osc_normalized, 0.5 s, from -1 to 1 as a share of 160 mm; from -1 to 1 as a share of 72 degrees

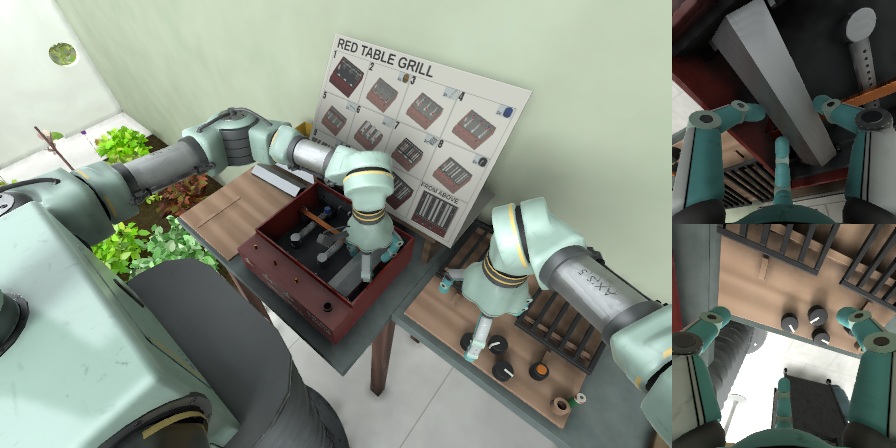R 479 -271 101, 0 0 -100, -18 -98 0, 127, tips 0 -72 146, 62 36 146, -62 36 147. L 464 -44 69, -1 -5 -100, -1 100 -5, 55, tips 0 45 146, 26 -17 141, -26 -18 141. Base. Camera 147 -286 676, 44 47 -77, 67 -74 -7

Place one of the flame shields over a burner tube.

[0.000, 0.000, 0.000, 0.000, 0.000, 0.000, -0.80, 0.000, 0.000, 0.000, 0.000, 0.000, 0.000, 0.000, 0.000, 0.000, 0.000, 0.000, 0.000, 0.000, 0.000, 0.000, 0.04, 0.000, 0.011, 0.008, 0.060, -0.027, 0.036, -0.056, -0.028, 0.035, 0.000, 0.000, 0.000]
